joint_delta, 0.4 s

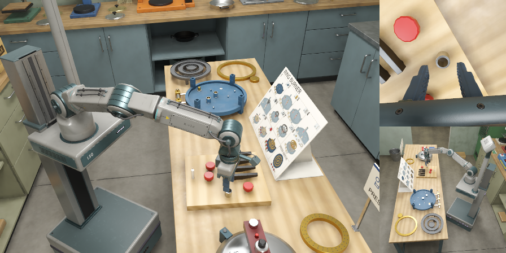R joints 12 67 36 47 -35 74 11, 758 18 88, 0 0 -100, 8 -100 0, 41. Torso joints 556. Base. Camera 1044 -694 922, -41 68 -60, 87 49 -5

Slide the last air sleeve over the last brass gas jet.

R499511495505498484502500 B500500500
